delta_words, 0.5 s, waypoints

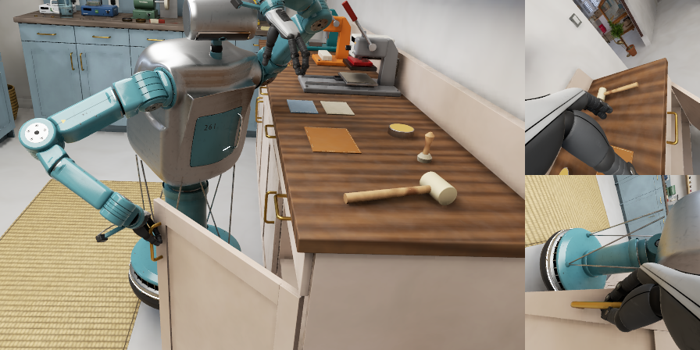R -269 770 1089, 49 87 9, -17 0 99, 0, tips 16 44 123, 22 51 125, 6 47 123. L 65 247 1148, 0 100 0, -74 0 68, 96, tips 15 12 123, 21 -106 124, 4 -106 125. Camera 965, 3 44 90, 100 -6 0

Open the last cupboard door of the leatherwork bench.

R left 56 near 73 tipnear 1 ccw 3 tipleft 2t504526486i498481489m499494496 L right 0
